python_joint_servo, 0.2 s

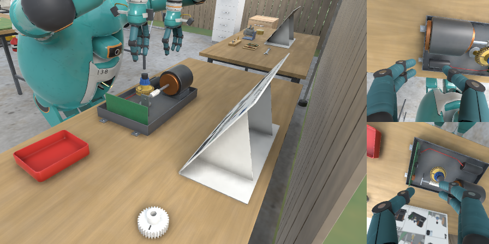R joints 116 60 -56 124 113 -103 -12, 357 -100 1032, 0 0 -100, -29 96 0, 49, tips 0 -36 146, 12 30 147, -12 30 147. L joints 109 70 -58 133 -70 97 0, 347 147 988, -1 0 -100, 0 -100 0, 53, tips 0 39 146, 12 -32 147, -12 -32 147. Torso joints 408. Base. Camera 810 -751 1272, -33 78 -53, 90 43 7
right.servo_j([2.019, 1.043, -0.969, 2.163, 1.974, -1.790, -0.213])
right.gripper.move(0.049)
right.move_thumb(0.000, -0.036, 0.146)
right.move_index(0.012, 0.030, 0.147)
right.move_middle(-0.012, 0.030, 0.147)
left.servo_j([1.905, 1.226, -1.004, 2.314, -1.216, 1.693, -0.004])
left.gripper.move(0.053)
left.move_thumb(0.000, 0.039, 0.146)
left.move_index(0.012, -0.032, 0.147)
left.move_middle(-0.012, -0.032, 0.147)
torso.move(0.408)
base.move(0.000, 0.000, 0.000)

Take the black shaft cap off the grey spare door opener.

right.servo_j([2.018, 0.981, -0.987, 2.153, 1.947, -1.777, -0.215])
right.gripper.move(0.038)
right.move_thumb(0.000, -0.031, 0.145)
right.move_index(0.012, 0.026, 0.146)
right.move_middle(-0.012, 0.026, 0.146)
left.gripper.move(0.046)
left.move_thumb(0.000, 0.033, 0.146)
left.move_index(0.012, -0.031, 0.147)
left.move_middle(-0.012, -0.031, 0.147)
